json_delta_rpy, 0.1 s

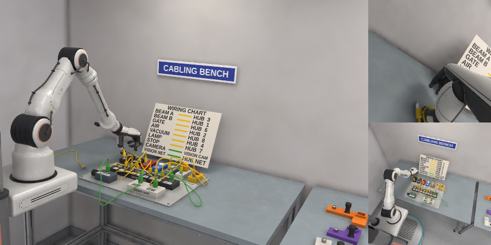R 764 86 34, 23 -3 -97, 96 -12 24, 39, tips 16 27 172, 21 112 176, 9 62 105, -14 57 93, -30 56 85. Base. Camera -796 -1127 671, 85 48 -22, 50 -87 6

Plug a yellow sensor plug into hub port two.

{"arm": {"position": {"x": -3.2, "y": 7.7, "z": -1.4}, "grip": 0.27, "thumb": {"thumb_x": 0.9, "thumb_y": 0.2, "thumb_z": 1.0}}}
